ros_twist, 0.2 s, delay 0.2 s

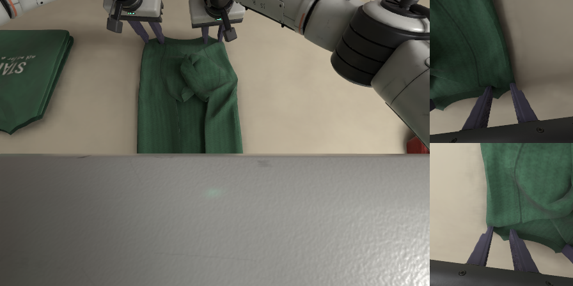R 694 7 845, 45 8 -89, -18 98 0, 35. L 695 191 844, 37 -4 -93, 10 100 0, 38. Base. Head 0 66. Camera 130 0 1304, 41 0 -91, 0 -100 0

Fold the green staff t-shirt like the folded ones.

right_twist: {linear: {x: 0.009, y: 0.001, z: -0.015}, angular: {x: 0.00, y: 0.00, z: 0.00}}
right_gripper: {position: 0.035}
left_twist: {linear: {x: 0.005, y: 0.003, z: -0.012}, angular: {x: 0.00, y: 0.00, z: 0.00}}
left_gripper: {position: 0.032}
cmd_vel: {linear: {x: 0.000, y: 0.000}, angular: {z: 0.00}}
head: {pan: 0.00, tilt: 0.00}
